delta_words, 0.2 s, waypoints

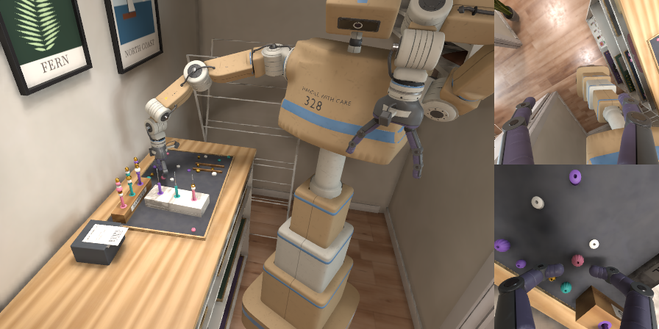R -341 770 1095, 0 100 0, 49 0 -87, 35, tips 0 -26 130, 0 25 130. L 314 350 577, 0 100 0, -77 0 64, 126, tips 0 75 146, 0 -74 147. Base. Camera 806, 2 54 84, 100 -4 0

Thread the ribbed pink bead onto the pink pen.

R right 1 down 9 near 1t500500500i500500500 L right 0 tipaway 0 B500500500
